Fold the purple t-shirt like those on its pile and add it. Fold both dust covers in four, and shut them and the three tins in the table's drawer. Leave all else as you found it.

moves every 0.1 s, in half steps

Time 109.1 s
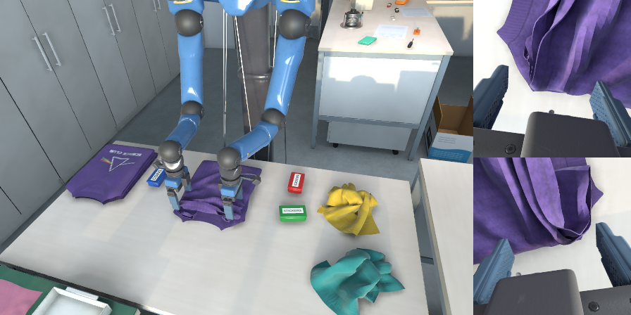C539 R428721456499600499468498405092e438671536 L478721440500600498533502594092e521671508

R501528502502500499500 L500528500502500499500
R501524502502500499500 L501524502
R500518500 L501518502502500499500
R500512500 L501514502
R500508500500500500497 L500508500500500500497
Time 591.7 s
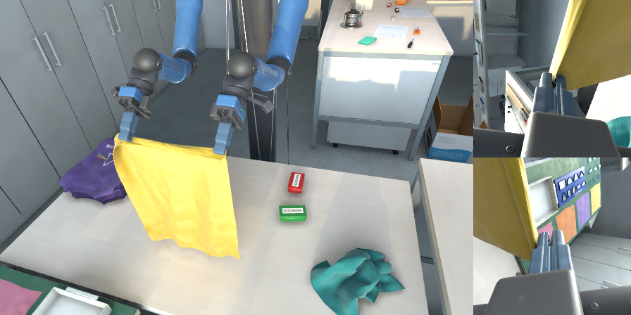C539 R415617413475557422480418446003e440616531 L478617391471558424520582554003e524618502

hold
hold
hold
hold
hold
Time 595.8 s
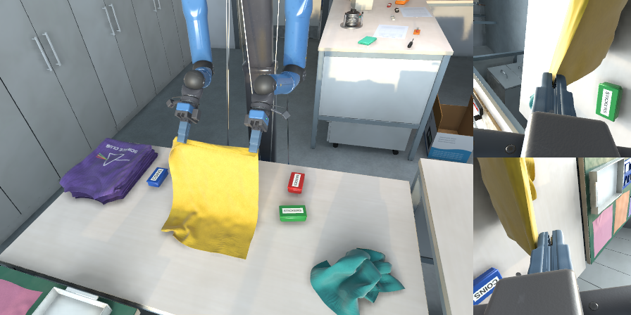C539 R436665473475568431478427436003e450647589 L499665451476568430522574564003e548647558

R511546557507502502500 L530546549503496497500
R511548557506500500500 L530546549505496496500
R511548557506500500500 L530546549
R511548556507502502500 L530546549502496495500
R509548556507502502500 L529546547504498494500
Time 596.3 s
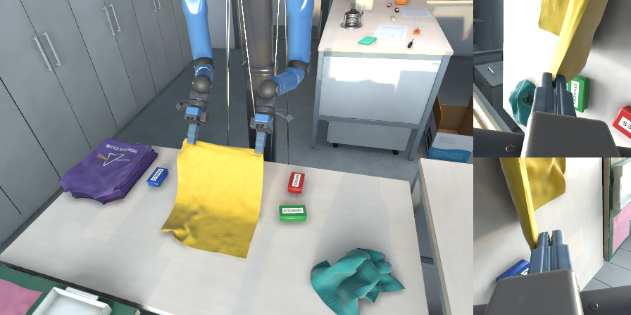C539 R441678487476571434476430433003e449648603 L504678465478571433523571567003e556647572

R511548556507500502500 L527546546505498496500
R510546554 L527546546503496497500
R510546554505500502500 L528546545502496495500
R508546554507500502500 L528544545504496494500
R508546552507500502500 L526544544
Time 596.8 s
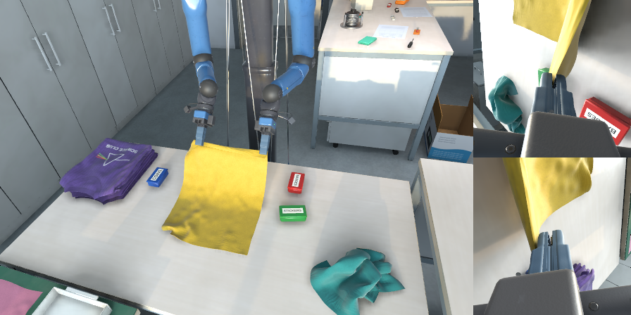C539 R446690500477574437476433430003e447646615 L509690478479574436524568570003e563645583

R509546550507500502500 L526544544503498497500
R509544550507500502500 L527542541505498496500
R507542551507502502500 L526540540
R508542548507502502500 L525540540502496495500
R506540549507500502500 L525538540504496494500
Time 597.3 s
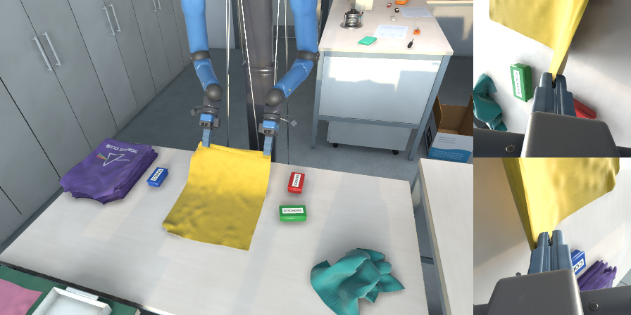C539 R450701512478577440475436428003e444644623 L513701490480576438525565572003e570642591

R506538547507500502500 L524536538505498496500
R508538546507500502500 L523536536505498496500
R507536544507500502500 L524534534504496494500
R504534543507500502500 L523532535504496494500
R504532541507500502500 L522530533505498496500
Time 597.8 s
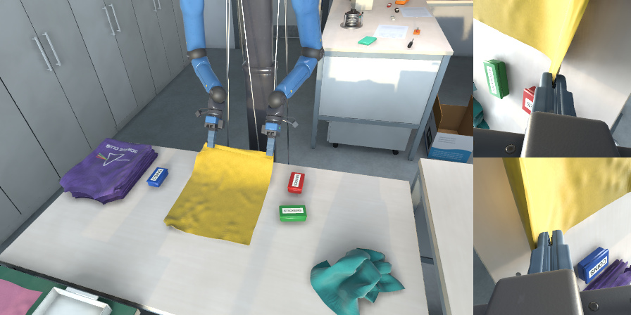C539 R454710522479579443474439425003e439643628 L517710500481579441526562574003e575639594

R503530539507500502500 L521528531505498496500
R502528537507500502500 L520526527
R502526535507500502500 L519524525502498495500
R500524532507500502500 L519522523504498494500
R500522530 L518520521
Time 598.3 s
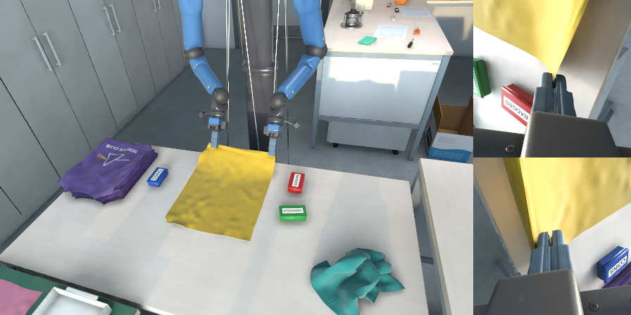C539 R456716529480581445474442423003e435642629 L519716508481581444527559576003e579637596

R496514520 L515514512
hold
R491504510
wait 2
R492504507503500503500
R493504509505500502500 L511502500501496496500
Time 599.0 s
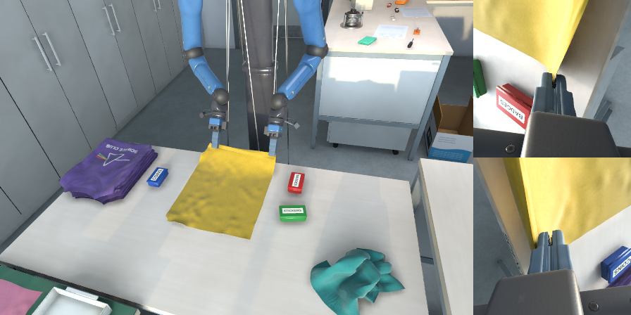C539 R457717530481582446473442423003e435641629 L520717509481581444527559576003e580637596

R495508517507500502500 L511506507505496496500
R499512522511500500500 L511508513511498494500
R502516525515500499500 L511512519513498494500
R504516528516500497500 L510514522514498493500
R506516530518500496500 L510514522516498492500
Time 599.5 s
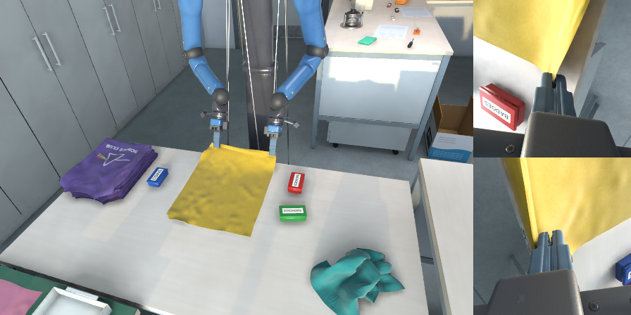C539 R458720535483587453472450418003e435641629 L521719513484586452528551581003e580637595

R507516527520500495500 L510512522518498492500
R507514525520500495500 L510512522518498492500
R506512523520500495500 L508510523519500493500
R506510523519500493500 L508508523521500493500
R505508521519500493500 L508508518520500491500
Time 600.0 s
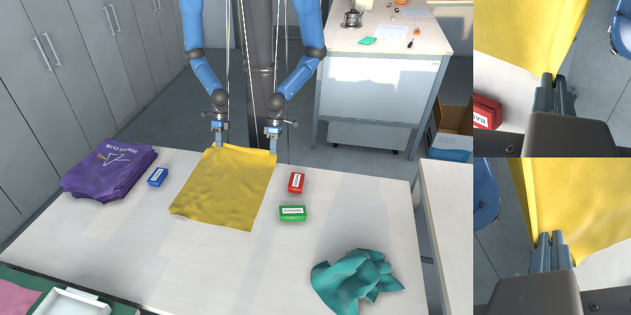C539 R461723541488594468469466411003e437642628 L522722519490594467531534589003e578638594

R504506518518500496500 L508508516516500492500
R503504514516500497500 L507506514515498495500
R502504512513500495500 L508502510513498495500
R501502510511500496500 L507502508511500496500
R500502506
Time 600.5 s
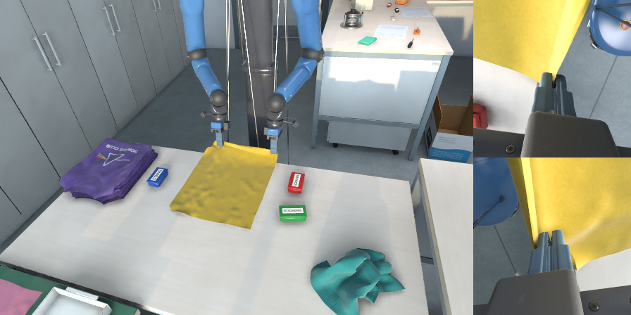C539 R462724544493598481468480408003e439643627 L523724522494598480532521592003e575640593

hold
R499500503
hold
hold
R500500500500500500500 L500500500500500500500
hold
hold
hold
R500500500500500500500 L500500500500500500500
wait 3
R500500500500500500540 L502498499500500500540
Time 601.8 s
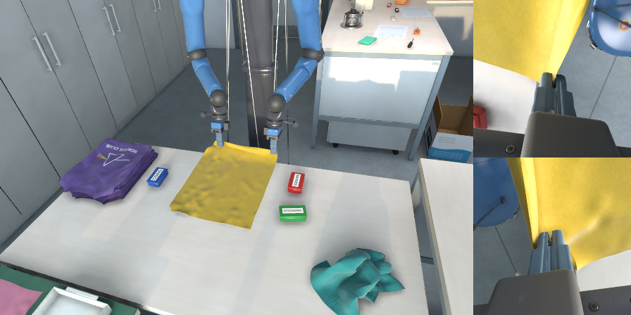C539 R462724544493598481467479408003e439643627 L523724522494598480532521592003e574640592

R500500500500500500540 L500498500500500500540
R499498503500500500540 L500500500500500500540
R499498503500500500540 L502500499500500500540
R500500500500500500540 L500500500500500500535
R501500497500498500537
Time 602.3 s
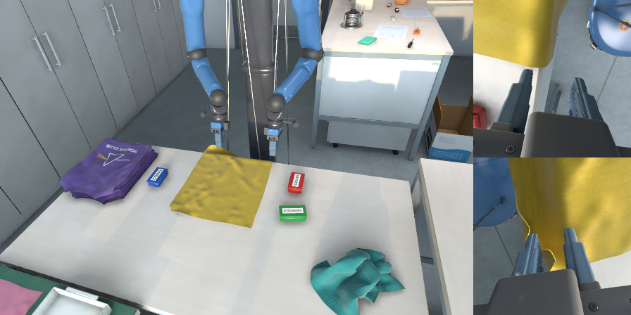C539 R462724544493598480467479408034e439643627 L523724522493598480532521592043e574640593

hold
R500500500
hold
hold
hold
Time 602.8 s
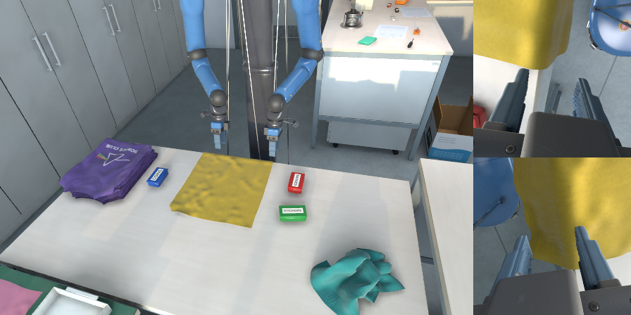C539 R462724544493598480468479408049e439643627 L523724522493598480532521592050e574640593

hold
hold
hold
hold
hold
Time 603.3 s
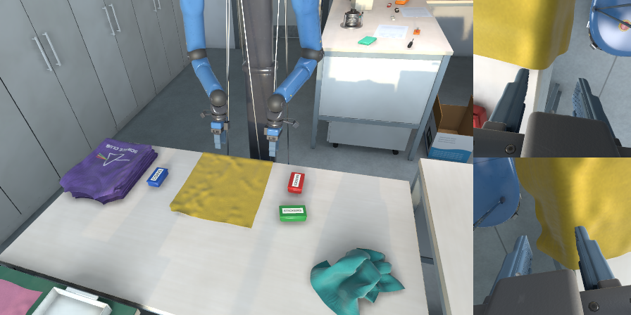C539 R462724544493598480468479408049e439643627 L523724522493598480532521592050e574640593

R498488505503500501500 L505488502501498497500
R497476510503500503500 L510476505
R496468508 L510468505502500499500
R496464506 L508464504502500499500
R495462504 L504462501
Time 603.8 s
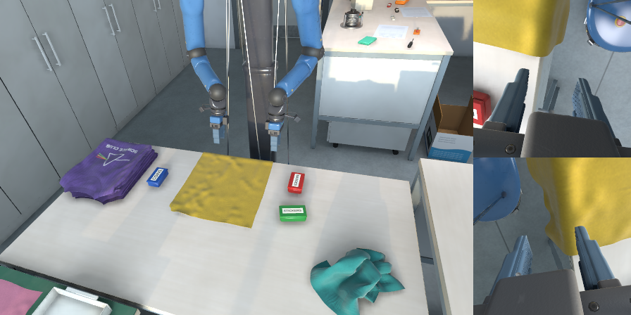C539 R461716546492598482468480407049e438642629 L525716523495598481532519593050e575639595

R493460498 L501462496
R489460491 L500462489
R485462488 L499462484
R484466484 L497464478
R481468481 L496468476
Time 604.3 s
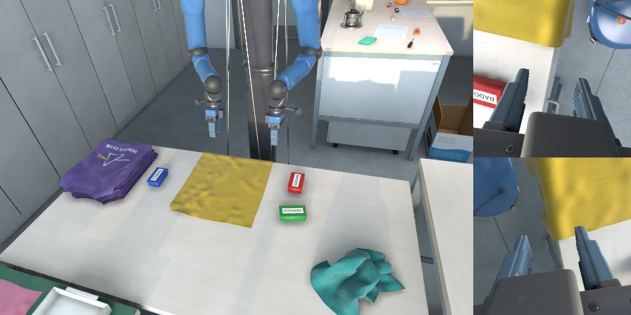C539 R457706543492598482468480407049e441642630 L525706519495598481532519593050e574639596

R483474481 L494474477
R486480484 L495480480
R492488490 L498488488
hold
hold
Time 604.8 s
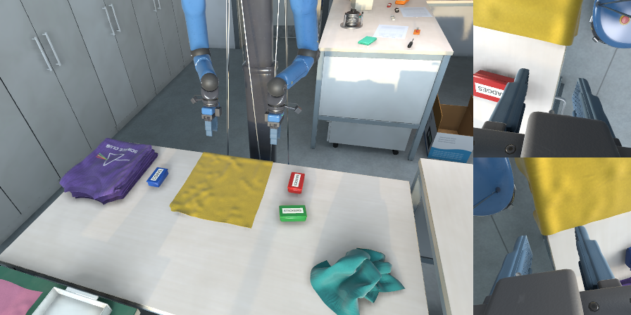C539 R455702540492598482468480407049e444643629 L524702515495598481532519593050e570641594

hold
hold
hold
R500502500
hold
hold
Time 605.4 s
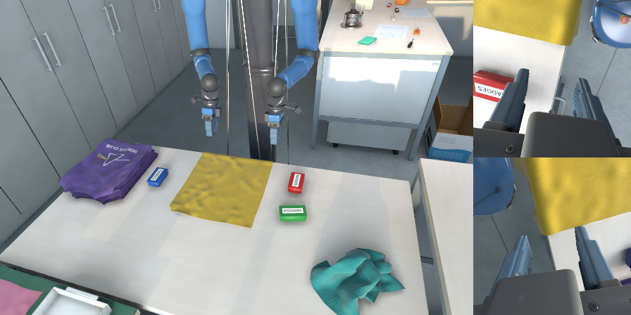C539 R455703540492598482468480407049e444643629 L524702516495598481532519593050e571641594

hold
R494488487 L493488486
R486476471 L487476469
R480470460502500499500 L481470458
R475466454 L478466450503500501500
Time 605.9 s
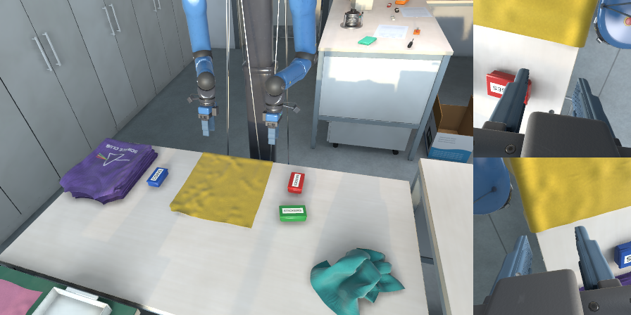C539 R451697533492598482468481407049e446644624 L521697509495598481532519593050e567643589

R473462446 L477462445
R470460443501500497500 L475460441
R468458439 L473458435
R467458435 L471458430502500499500
R466460431 L468460426
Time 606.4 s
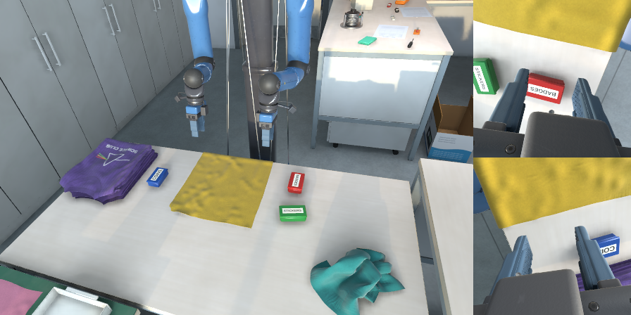C539 R443686516494598483468482407049e450647606 L513686491494598483532518593050e555647571

R464462428502502499500 L467462423
R465464423504502499500 L466464421504500499500
R465466423504500499500 L466466421506500500500
R463470424506500498500 L466470421506500500500
R466472425508500497500 L468472420508500497500
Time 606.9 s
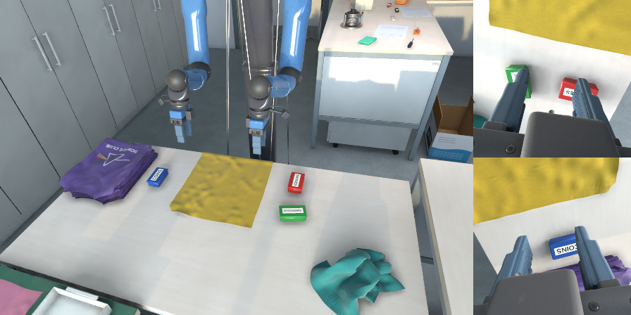C539 R432677495496599488467487406049e447645580 L504677468495599488532513594050e542645546

R466472427509500497500 L469472422509500495500
R468474426509500497500 L470474426509500497500
R469478430508500497500 L471478428508500497500
R471480434508500497500 L472482431508500497500
R475482441508500497500 L475484439506500498500
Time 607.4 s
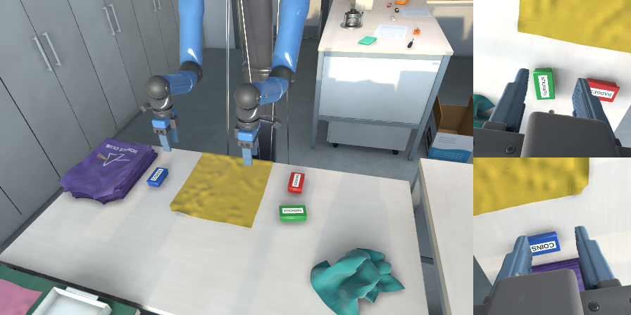C539 R424671475499600497467497406049e441635555 L496671448499600497532503595050e531634521

R477486447506500498500 L477486445504500499500
R480490454504500499500 L479490452504500499500
R484490461504500499500 L482492462504500499500
R493494479 L490494478
R498498494
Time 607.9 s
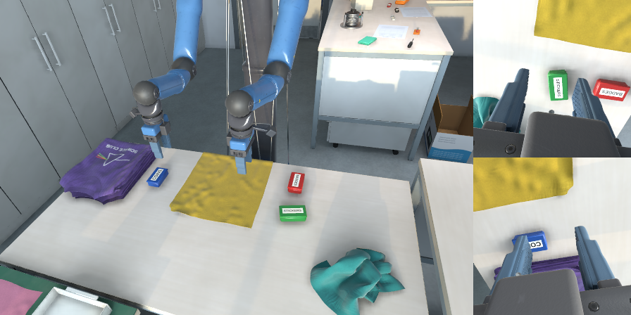C539 R420669465500600501467501406049e437626542 L491669437500600500532500595050e525624509

hold
hold
hold
hold
R500502500 L500504500
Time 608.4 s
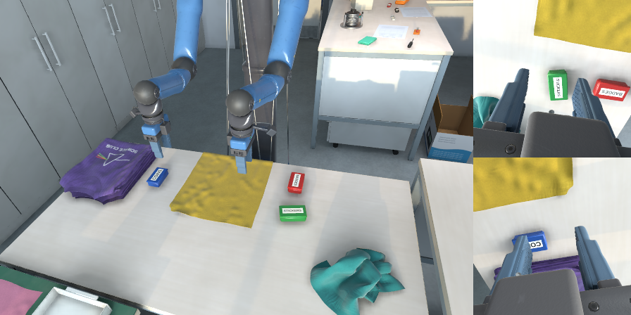C539 R420669466500600500467500406049e437626542 L491669438500600500532500595050e525624509

R500510500e500512500 L500512500e500510500
R500522500e500524500 L500522500e499522498
R500532500e500536500 L500532500e499534498
R500540500e500542500 L500540500e500540500
R500550500e501544502 L500550500e501542502
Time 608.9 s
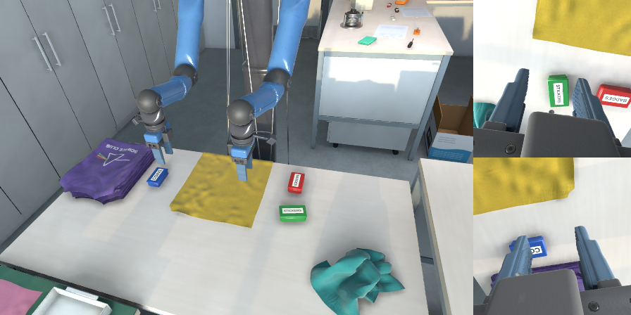C539 R420676466500600500467500406049e437633542 L491676438500600500532500595050e525631509

R500550500e501542502 L500550500e501542502
R501542502e501542502 L501542502e500540500
R501538502e501540502 L501538502e500540500
R501538502e500540500 L501538502e500538500
R500536500e500538500 L500536500e499538498
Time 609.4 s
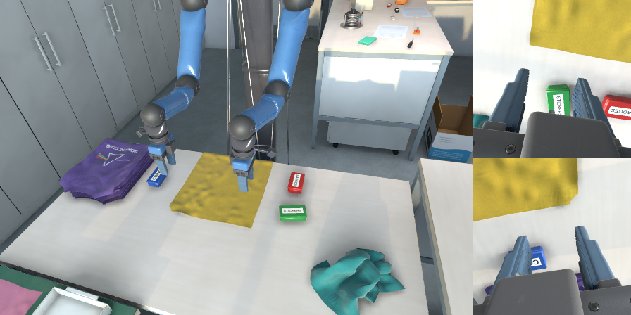C539 R420690466500600500467500406049e437644542 L491690438500600500532500595050e525643509

R500538500e500540500 L500538500e499538498
R500540500e500540500 L500540500e500540500
R500540500e500540500 L500540500e500540500
R500538500e500540500 L500538500e500540500
R500536500e500540500 L501536502e499540498
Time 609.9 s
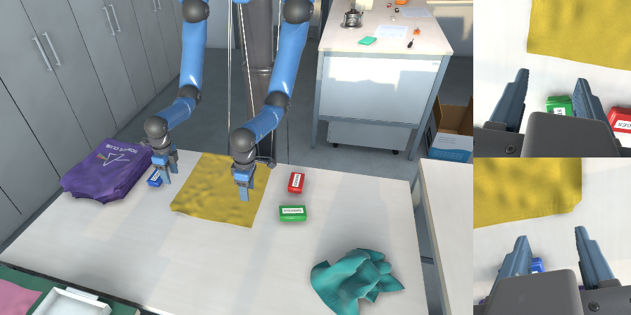C539 R420701465500600500467500406049e437655542 L491701438500600500532500595050e525654509

R501536502e500540500 L501538502e500540500
R501536502e500540500 L500538500e500538500
R500540500e500540500 L500538500e499538498
R500540500e500540500 L500536500e499540498
R500532500e500540500 L500532500e499540498
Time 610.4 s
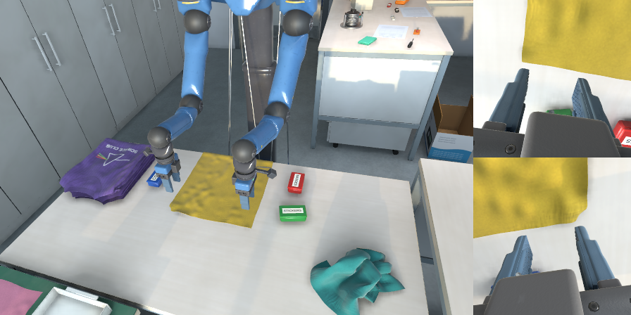C539 R420712466500600500467500406049e437667542 L491712438500600500532500595050e525665509

R500520500e499532498 L500522500e499532498
hold
hold
hold
R501502502
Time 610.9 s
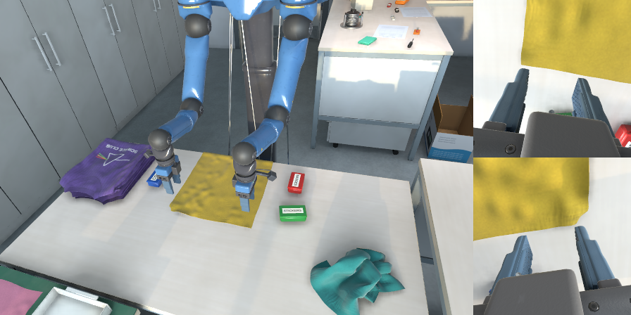C539 R420713465500600500467500406049e437671542 L491713438500600500532500595050e525669509

hold
hold
R501506497 L500506500
R502514495 L499514498500500500497
R503520490 L497522497
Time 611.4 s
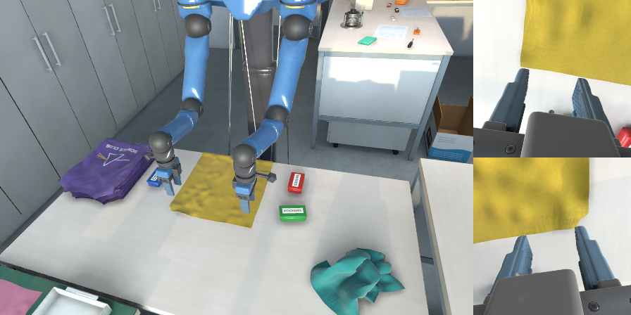C539 R420716465500600501467501406049e437670542 L491716437500600500532500595050e525669509

R502524489500500500497 L496524495
R502528489 L494528494
R504530486 L494530494
R504530486498500501500 L494530496500502500500
R504530488498500501495 L496530495500502500497
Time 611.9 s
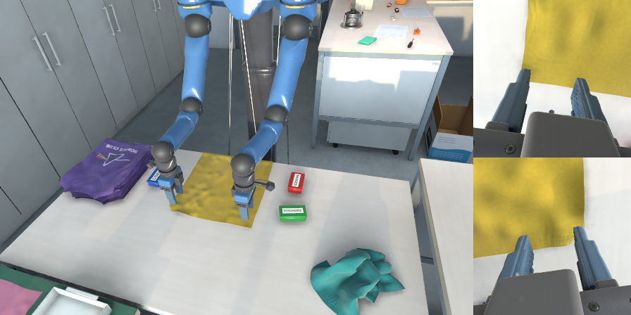C539 R421724461500600500467500406044e437669539 L490724436500600500533500594044e524668508

R502528489 L496528495
R502526489 L496526495
R502524489 L496524495
R501520491 L497518497
R501510496 L497510499
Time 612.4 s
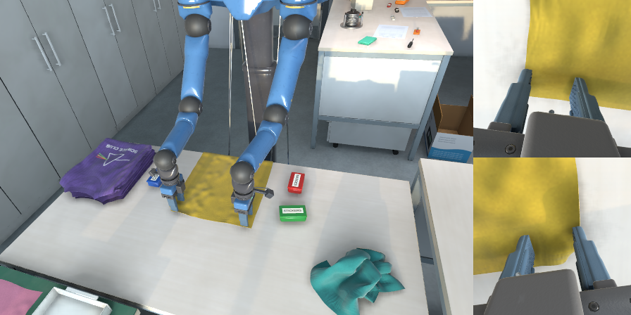C539 R421730458500600500467500406044e437666536 L489730435500600500533500594044e523666506

hold
hold
hold
R500504500 L500502500
R500508500 L500508500
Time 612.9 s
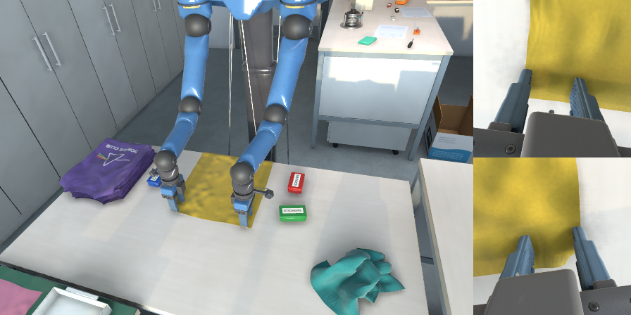C539 R421731458500600500467500406044e437666536 L489731434500600500533500594044e523666506

R500508500 L500510500
R500510500 L500508500
R501510502500500500497 L501508502
R501512502 L500510500
hold
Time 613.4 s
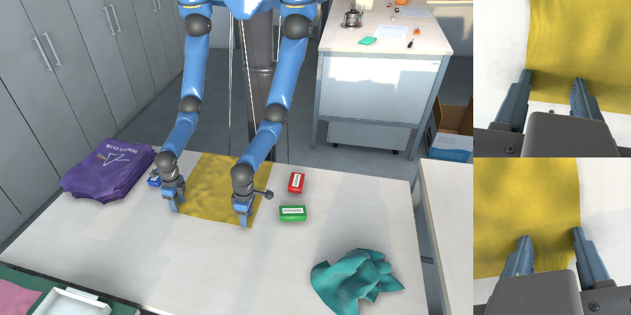C539 R421732458500600499467499406044e437665536 L489732434500600500533500594044e523665506

R501514502502500499496 L501512502
R500512500
R500512500500500500503
hold
R500512500502500499497 L500512500502500499492
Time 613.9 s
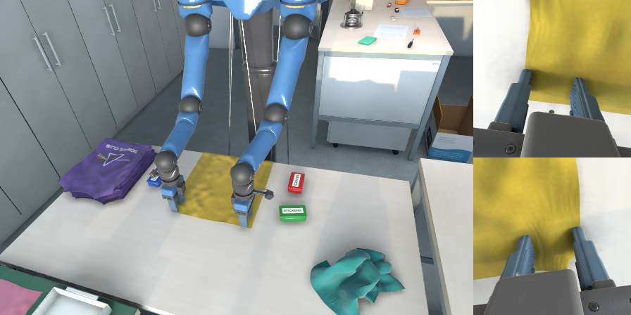C539 R421732458500600500467499406044e437665536 L489732434500600500533500594044e523665506

hold
hold
R501512502500500500493 L501512502
R501512502500500500494 L501512502502500499497
hold
